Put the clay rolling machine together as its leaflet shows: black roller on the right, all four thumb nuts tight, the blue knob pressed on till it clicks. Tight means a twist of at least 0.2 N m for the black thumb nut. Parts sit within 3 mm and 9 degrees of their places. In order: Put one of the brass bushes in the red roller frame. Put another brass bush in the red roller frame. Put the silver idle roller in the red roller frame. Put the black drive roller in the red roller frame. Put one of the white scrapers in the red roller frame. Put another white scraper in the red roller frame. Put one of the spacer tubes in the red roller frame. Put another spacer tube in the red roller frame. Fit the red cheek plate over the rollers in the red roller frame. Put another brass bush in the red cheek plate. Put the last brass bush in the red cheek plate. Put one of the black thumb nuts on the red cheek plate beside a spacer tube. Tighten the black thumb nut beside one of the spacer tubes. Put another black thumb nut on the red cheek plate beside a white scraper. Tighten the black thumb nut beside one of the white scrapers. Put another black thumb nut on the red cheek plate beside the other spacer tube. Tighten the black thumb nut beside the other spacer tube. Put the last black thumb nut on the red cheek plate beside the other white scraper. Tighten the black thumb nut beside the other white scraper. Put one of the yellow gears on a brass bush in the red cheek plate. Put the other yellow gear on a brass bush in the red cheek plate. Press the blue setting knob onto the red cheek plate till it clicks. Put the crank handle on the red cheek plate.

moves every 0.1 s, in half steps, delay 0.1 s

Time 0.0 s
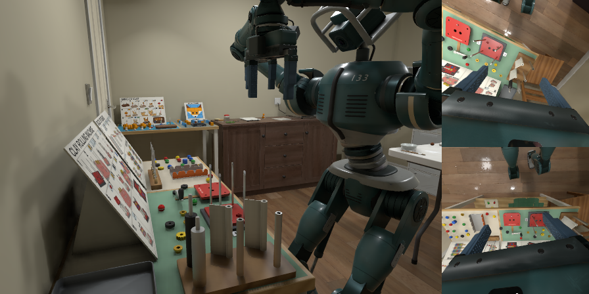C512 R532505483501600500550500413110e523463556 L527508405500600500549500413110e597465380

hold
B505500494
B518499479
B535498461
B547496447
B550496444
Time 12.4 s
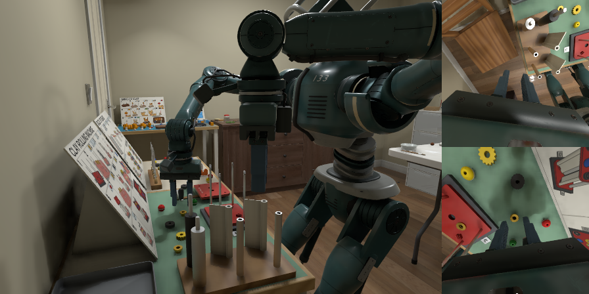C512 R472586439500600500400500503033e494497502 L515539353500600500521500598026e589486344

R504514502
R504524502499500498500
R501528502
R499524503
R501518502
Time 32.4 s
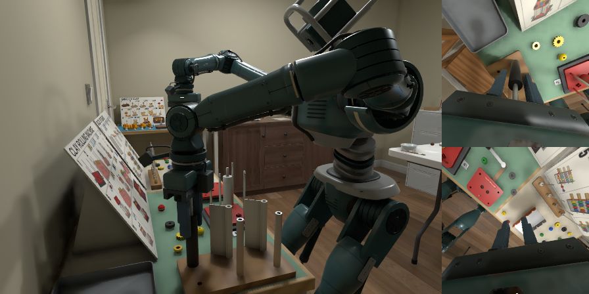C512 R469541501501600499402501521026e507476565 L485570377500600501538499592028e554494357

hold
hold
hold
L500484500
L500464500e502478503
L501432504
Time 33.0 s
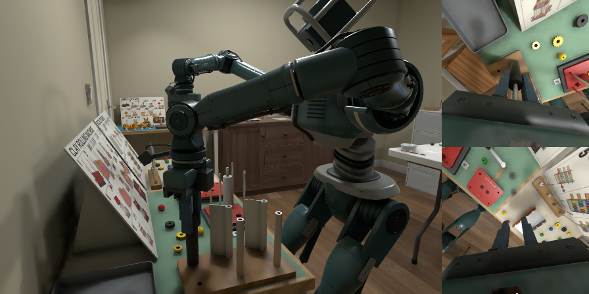C512 R469541501501600499402501521026e507476565 L485567376500600501538499592024e555492357

L501408509498504501500
L506396520500510500500
L509396532500514500500
L513404549500520500500
L516414561499526498500
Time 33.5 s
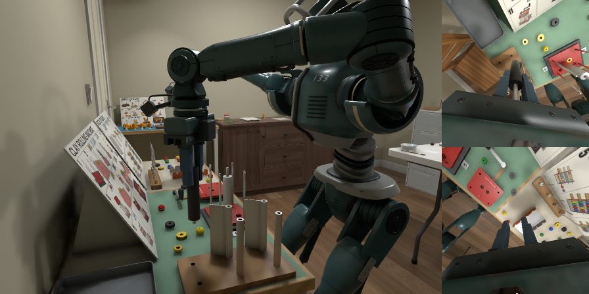C512 R469541501501600499402501521026e507476565 L487542383500600500548500588024e558481359

L523434576499532498500e499462520
L526450588500538500500e495466522
L530460600502544499500e490472525
L530468605502544499500e485476529
L530472605500544500500e480478532
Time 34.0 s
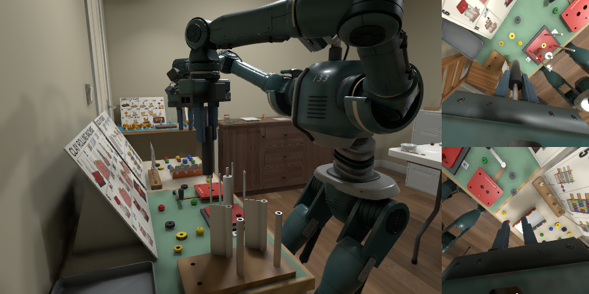C512 R469541501501600499402501521026e507476565 L494528407501600500575500566024e556473365

L530478605500546500500e477480534
L530492600500544500500e474486536
L527512592502540499500e471494536
L521544568502530499500
L514572543502518499500
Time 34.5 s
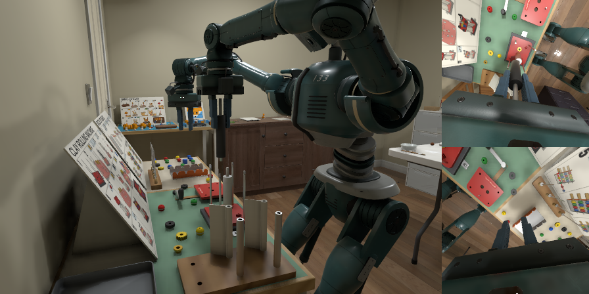C512 R469541501501600499402501521026e507476565 L501530432500600499594500534024e549470374

L508596519502508499500
L503604505
L502600499
L500584500e484530501
L500556500
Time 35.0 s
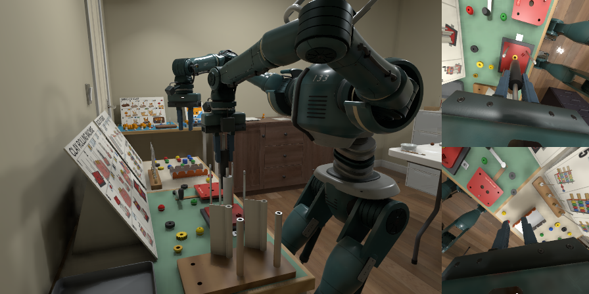C512 R469541501501600499402501521026e507476565 L502555434501600500595499530024e543481374

L502532499
L502512499
L500502500
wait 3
L500502500
L499506498
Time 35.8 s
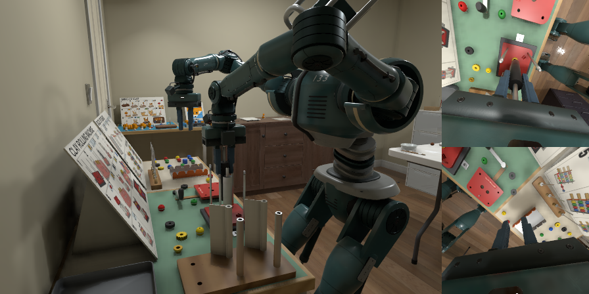C512 R469541501501600499402501521026e507476565 L502560434501600500595499530024e542482374

L499514498
L500518500
L500520500
L500518500
L500514500
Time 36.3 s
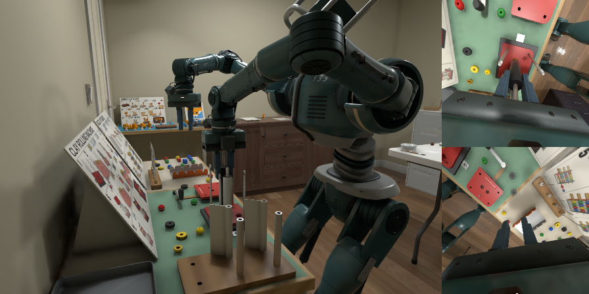C512 R469541501501600499402501521026e507476565 L502564434501600500595499530024e540485374

L500510500
hold
hold
hold
hold
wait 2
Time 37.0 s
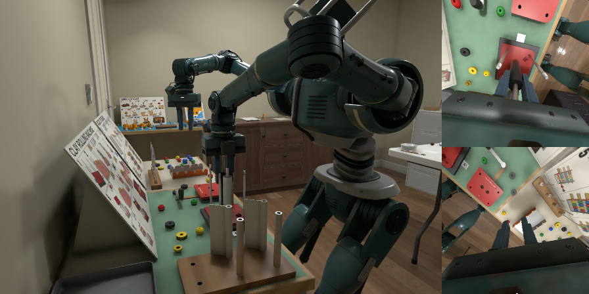C512 R469541501501600499402501521026e507476565 L502566434501600500595499531024e540486375

hold
L501502502
L501508502
L501508502
L500506500
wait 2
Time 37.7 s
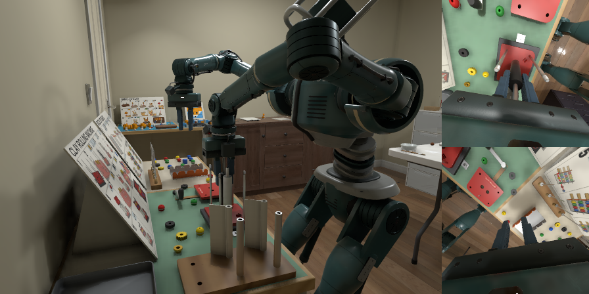C512 R469541501501600499402501521026e507476565 L502568434501600500595499531024e540487375

L500500500
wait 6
L500502500500500500510
L500502500500500500509
hold
hold
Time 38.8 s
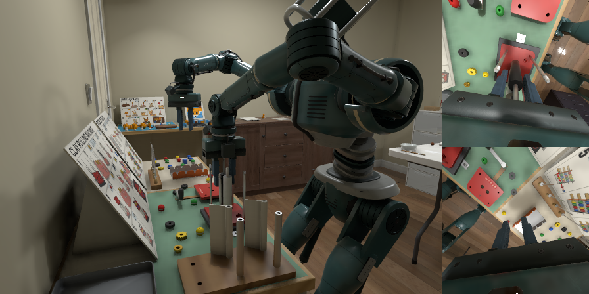C512 R469541501501600499402501521026e507476565 L502568434501600500595499531033e540487375

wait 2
L500484500
L500466500
L500438500
L502418499500498500500
L506418487500492500500
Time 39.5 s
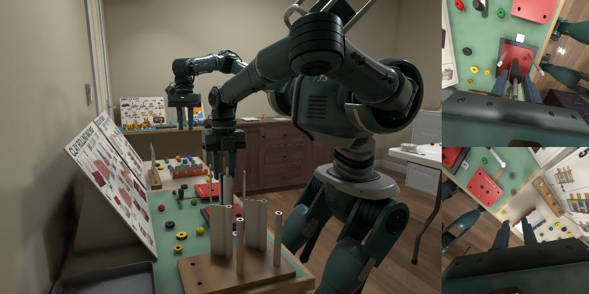C512 R469541501501600499402501521026e507476565 L502559434501600500595499531033e542481374

L512436471500482500500e536464479
L524468446500468500500e547474462
L534496425500454500500
L541514413500446500500
L544522407499444498500
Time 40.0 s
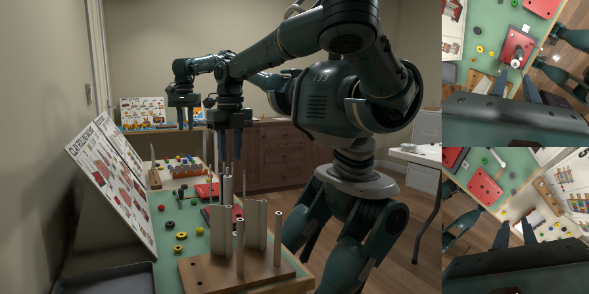C512 R469541501501600499402501521026e507476565 L508548421500600500583500556033e556477362

L544524407499444498500
L544522407500444500500e582516446
L542522410500446500500
L538520415499448498500
L529516435499460498500
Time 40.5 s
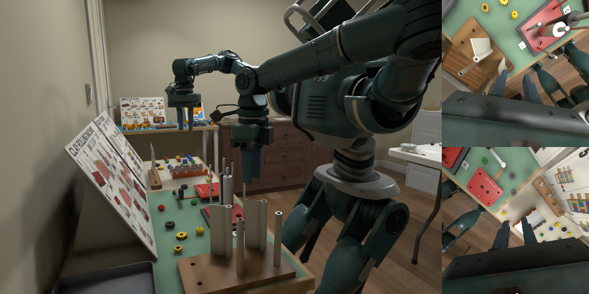C512 R469541501501600499402501521026e507476565 L520554397500600501545499589033e577483348

L519510459498474501500
L510506482
L503502493499498498500
hold
hold
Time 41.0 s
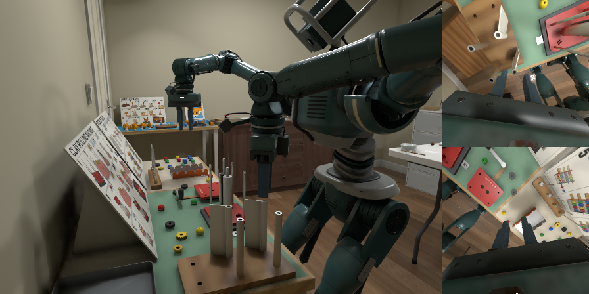C512 R469541501501600499402501521026e507476565 L523556389500600500530500595033e582485346

hold
L500508500500500500495
L499518498
L501528497
L501536497e494526494
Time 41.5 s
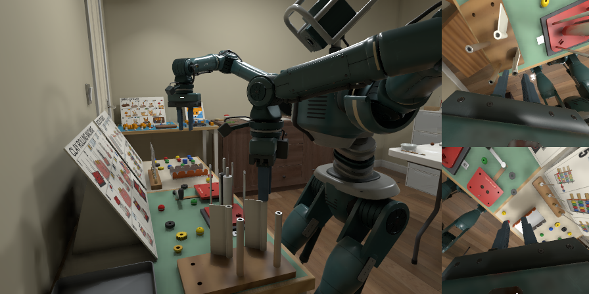C512 R469541501501600499402501521026e507476565 L523560389501600500530500595028e582486346

L500542500e493534493
L499544498e491532494
L499534498
L500522500
L500512500
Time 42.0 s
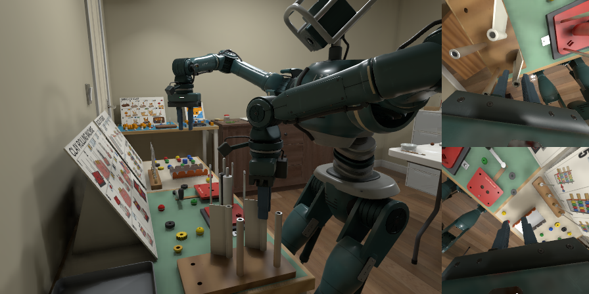C512 R469541501501600499402501521026e507475565 L523569388501600500530500595028e580492344

hold
hold
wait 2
L501500502500500500472
hold
hold
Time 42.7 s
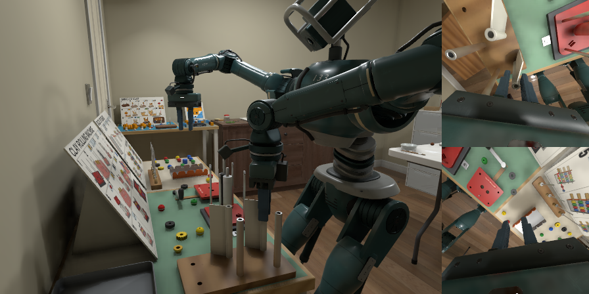C512 R469541501501600499402501521026e507475565 L523570389501600500530500595014e580493344

hold
hold
hold
L500482500
L498460501
L496430505500502500500
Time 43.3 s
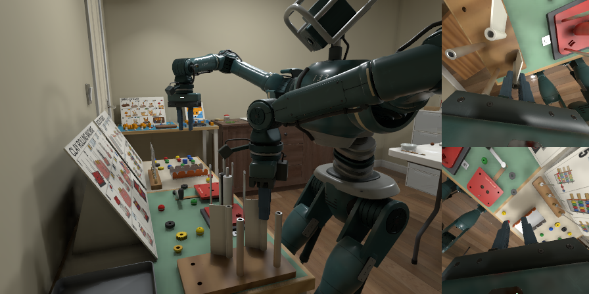C512 R469541501501600499402501521026e507475565 L523567389501600500530500595013e580492344

L495410515500506500500
L491404537500512500500e488454518
L486412559500520500500e468446528
L483418573500526500500
L482422581500528500500
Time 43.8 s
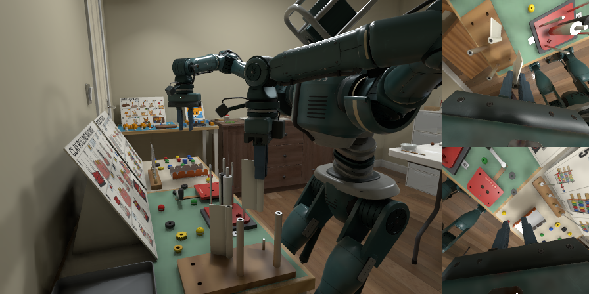C512 R469541501501600499402501521026e507476565 L521545398500600500541500591013e576480350

L481424584500528500500
L480430587501528502500
L484452578501526502500
L487478564502522499500e461476540
L491500537502514499500
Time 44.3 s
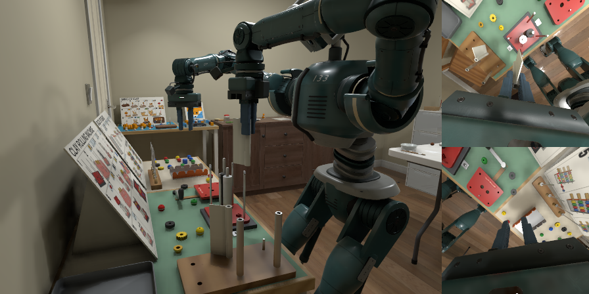C512 R469541501501600499402501521026e507476565 L517528419500600500562501578013e563470362

L495510518
L499510506501502502500
L500504500
hold
hold
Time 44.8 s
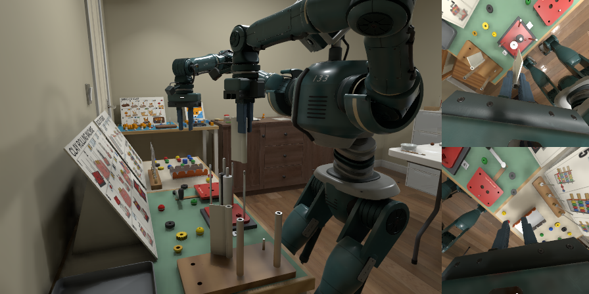C512 R469541501501600499402501521026e507476565 L516529423500600500566500575013e561470363

L500500500
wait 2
L500502500
L499506498500498500500
L499514498
L501522497
L502524499
L500520500
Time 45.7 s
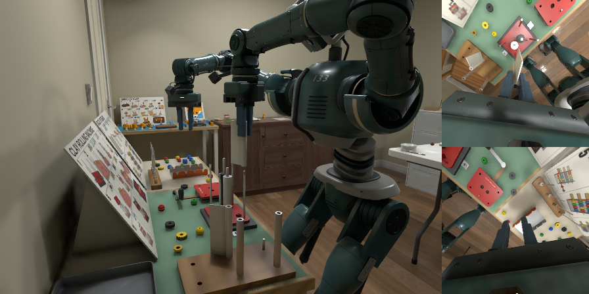C512 R469541501501600499402501521026e507476565 L516533422500600500565500576013e560472362

L500514500
L500512500
hold
hold
hold
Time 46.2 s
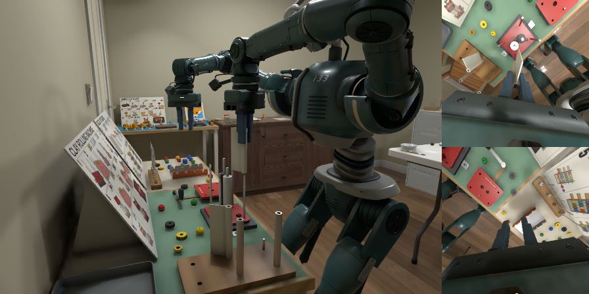C512 R469541501501600499402501521026e507476565 L516536423500600500565500576013e560473362

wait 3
L499498498
hold
hold
L498500501
L498504501
L500520500
L500540500
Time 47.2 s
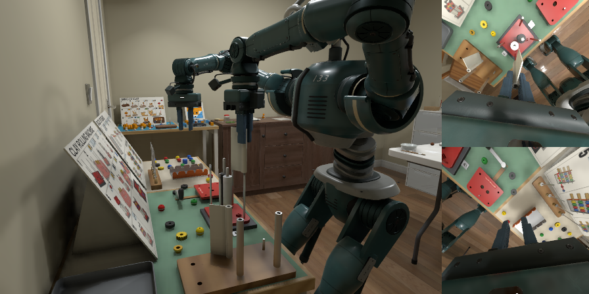C512 R469541501501600499402501521026e507476565 L515536422500600500565500576013e559473362

L500564500
L498584501e482528495
L498590501501500502500e478532500
L500590500e478534500
L500580500
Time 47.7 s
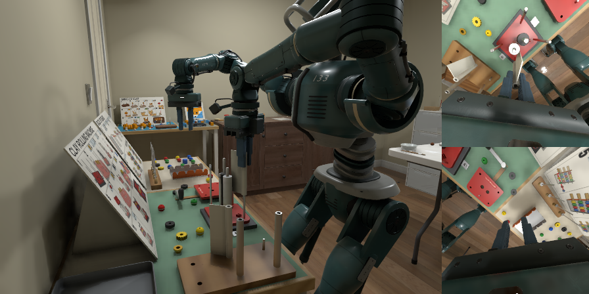C512 R469541501501600499402501521026e507476565 L515556422500600501565500576013e554481362

L498564501
L498542501
L498520501
hold
hold
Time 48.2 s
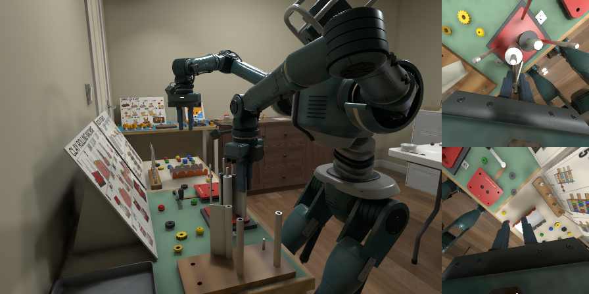C512 R469541501501600499402501521026e507476565 L515568423500600501565500576013e551486362

hold
L499500498500500500510
L499500498500500500509
hold
hold
hold
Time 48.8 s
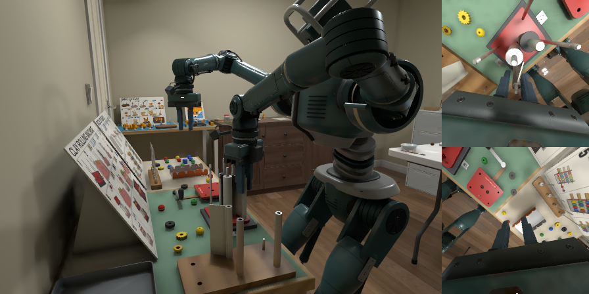C512 R469541501501600499402501521026e507476565 L515568422500600501565500576022e551486362

hold
L501478502500500500506
L501452502
L500422500
L496404493500498500500
L490416471500490500500e537466488
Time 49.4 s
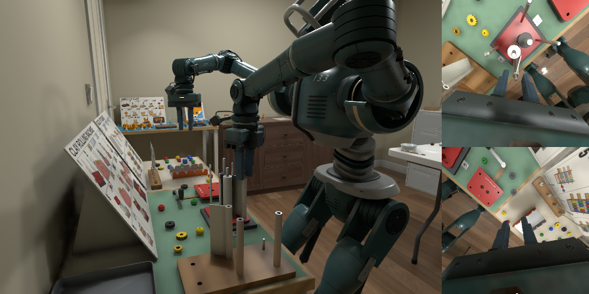C512 R469541501501600499402501521026e507476565 L515553422499600501564500577028e556480361

L484446443499484498500e541482478
L476480415501476497500e542504470
L472506399499470498500
L469520391499468498500
L470522393499470498500
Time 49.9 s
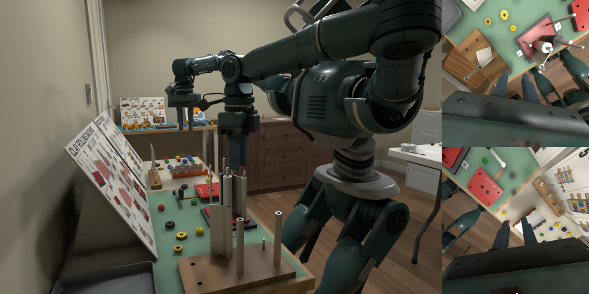C512 R469541501501600499402501521026e507476565 L509548400500600501546499589028e566481353

L473528400497472499500
L478532419498476501500
L485530452498486501500
L493524478
L497512495
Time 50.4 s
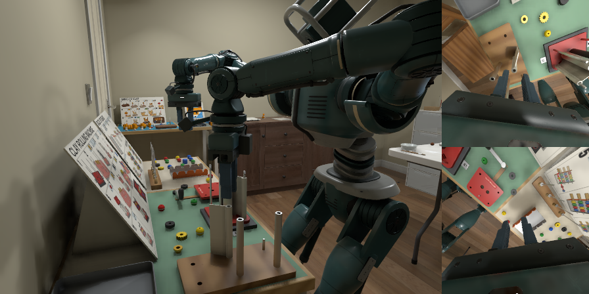C512 R469541501501600499402501521026e507476565 L504555383501600500530500595028e570487350

L500504500500500500500
hold
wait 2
L500508500
L500518500
L500530500e494504502
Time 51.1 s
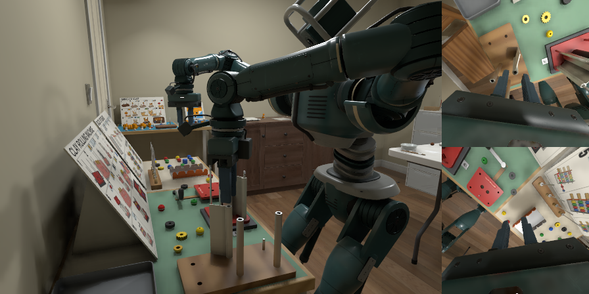C512 R469541501501600499402501521026e507476565 L504558383501600500530500595028e569488349

L500538500
L501544502
L501544502
L500534500
L499522498
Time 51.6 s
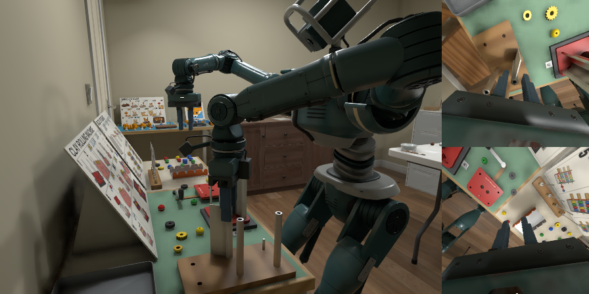C512 R469541501501600499402501521026e507476565 L504568383501600500530500595028e567491350

L500510500
L500504500
hold
hold
L500500500500500500472
hold
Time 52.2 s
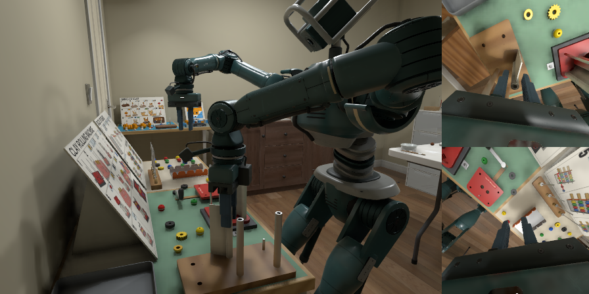C512 R469541501501600499402501521026e507476565 L504570383501600500530500595027e567492350

hold
hold
hold
hold
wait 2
L500480500
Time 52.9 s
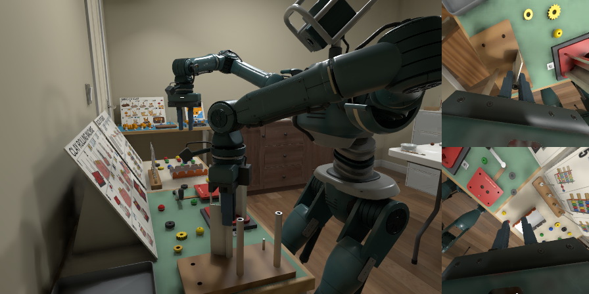C512 R469541501501600499402501521026e507476565 L504570383501600500530500595013e567492350

L500456500
L499424503500496500500
L500404512500490500500e512458507
L501404535500474500500e501450516
L503414560500456500500
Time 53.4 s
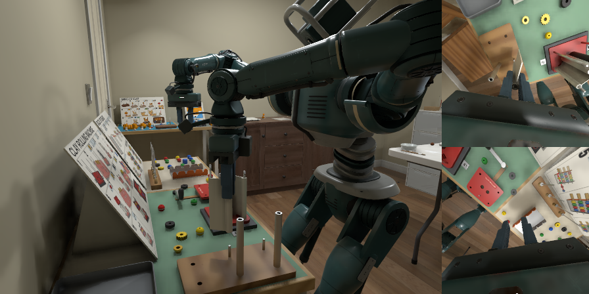C512 R469541501501600499402501521026e507476565 L504550386500600500521500598013e569483351

L505424578499442498500
L506428589500432500500
L506430594500430500500
L507432591500430500500e477440553
L505434592500428500500e480436561
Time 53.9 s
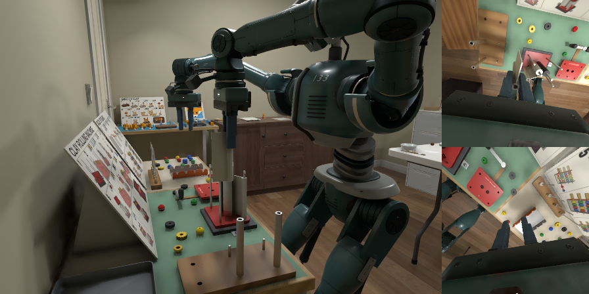C512 R469541501501600499402501521026e507476565 L506531409500600499462501593013e563469362

L506438597500426500500e481440565
L507448598500426500500e481444570
L507460598501424502500e483448573
L506478594501426502500e485456572
L506498587503432501500e484466570
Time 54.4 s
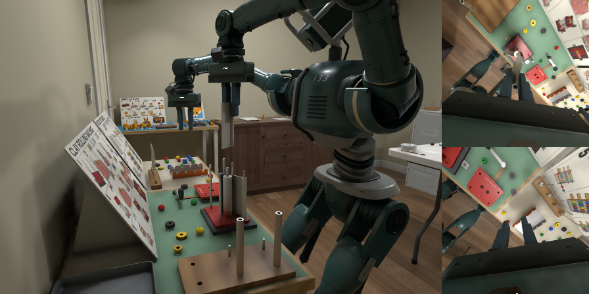C512 R469541501501600499402501521026e507476565 L508519434500600499412501548013e558455381

L506530563502450499500
L504552538500470500500
L503552515500486500500
L501536504
L500516500
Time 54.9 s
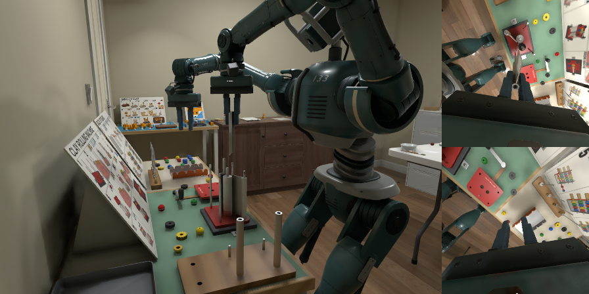C512 R469541501501600499402501521026e507476565 L508529444501600499403501524013e554453389

hold
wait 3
L500502500
L502506499500498500500
L501516497
L499522498
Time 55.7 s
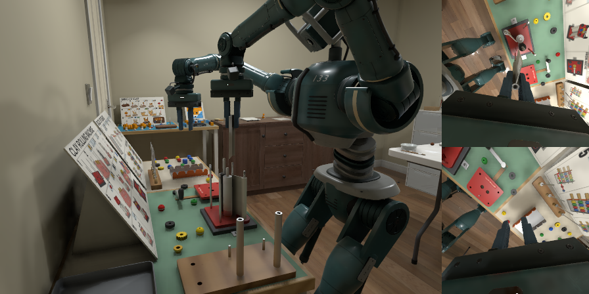C512 R469541501501600499402501521026e507476565 L509530444500600499403501523013e554454389

L500524500503500501500
L501520502
L500516500
L500510500
L500506500
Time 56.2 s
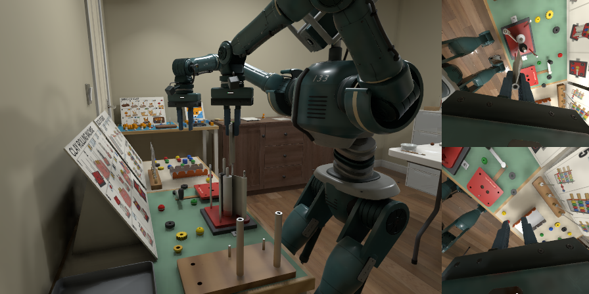C512 R469541501501600499402501521026e507476565 L509535444500600500403500523013e552455388

hold
hold
hold
L500518500
L500540500
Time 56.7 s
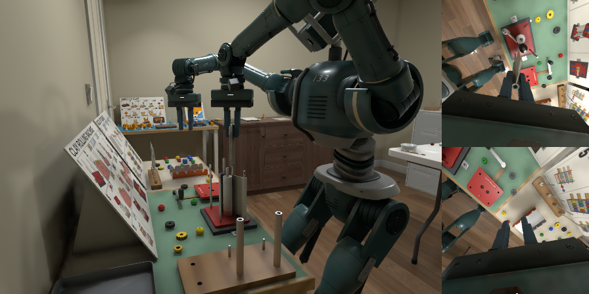C512 R469541501501600499402501521026e507476565 L509537444500600500403500523013e552456388

L500568500
L500584500
L500592500
L500590500
L499578498
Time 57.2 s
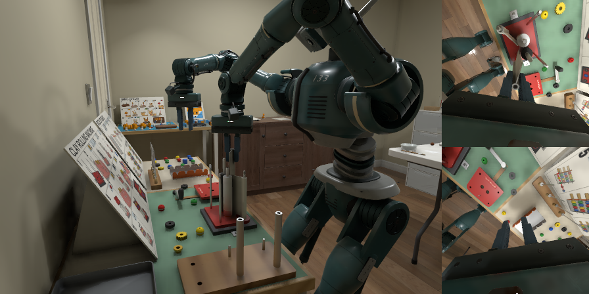C512 R469541501501600499402501521026e507476565 L508559444500600500403500523013e543463391

L499564498
L499540498498500501500
L499520498
hold
hold
